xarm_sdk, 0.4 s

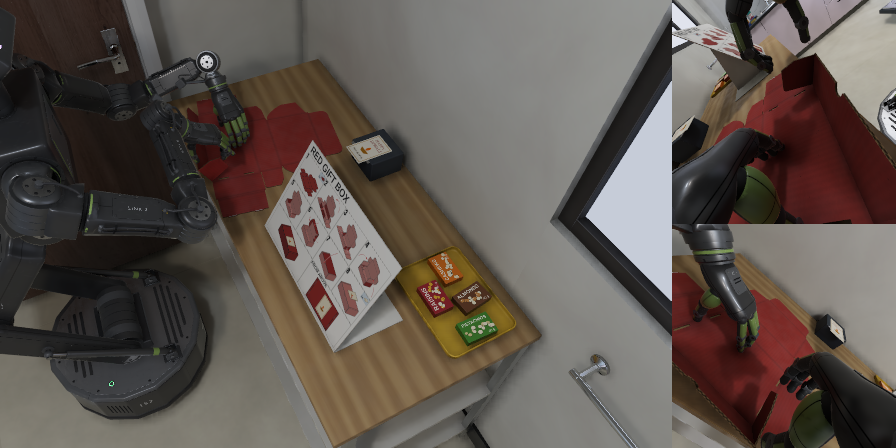R 432 45 101, 3 -1 -100, 100 8 3, 60, tips 15 6 124, 21 83 125, 5 79 125, -13 75 122, -28 99 105. L 521 201 16, 1 -3 -100, -13 99 -3, 96, tips 15 9 123, 22 -102 125, 4 -103 126, -13 -103 122, -28 -101 104. Base. Camera 284 -1075 1188, 27 55 -79, 91 -41 3
right.set_servo_cartesian([431.7, 45.3, 101.2, 178.3, 0.5, 94.4])
right.set_gripper_position(532)
right.move_thumb(14.9, 5.9, 124.0)
right.move_index(20.9, 82.9, 124.9)
right.move_middle(4.5, 79.0, 125.2)
right.move_ring(-12.5, 75.4, 122.2)
right.move_little(-27.9, 99.2, 105.1)
left.set_servo_cartesian([521.0, 200.6, 15.9, -178.2, 0.3, -172.5])
left.set_gripper_position(850)
left.move_thumb(14.7, 8.8, 123.5)
left.move_index(21.5, -102.3, 125.4)
left.move_middle(4.3, -102.6, 125.9)
left.move_ring(-12.6, -102.9, 121.6)
left.move_little(-28.3, -101.3, 104.0)
base.move(0.0, 0.0, 0.0)

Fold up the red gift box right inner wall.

right.set_servo_cartesian([462.8, -19.8, 111.7, 175.8, -0.1, 119.7])
right.set_gripper_position(447)
right.move_thumb(14.8, 13.9, 124.0)
right.move_index(20.9, 79.2, 125.8)
right.move_middle(4.4, 79.5, 125.0)
right.move_ring(-12.5, 80.4, 121.3)
right.move_little(-27.7, 90.0, 108.6)
left.set_servo_cartesian([520.0, 199.5, 3.7, -179.9, -0.5, -172.2])
left.set_gripper_position(720)
left.move_thumb(14.9, 4.9, 124.4)
left.move_index(21.6, -102.7, 125.5)
left.move_middle(0.8, -104.1, 127.2)
left.move_little(-28.3, -101.4, 104.2)
base.move(0.2, -0.1, 0.0)
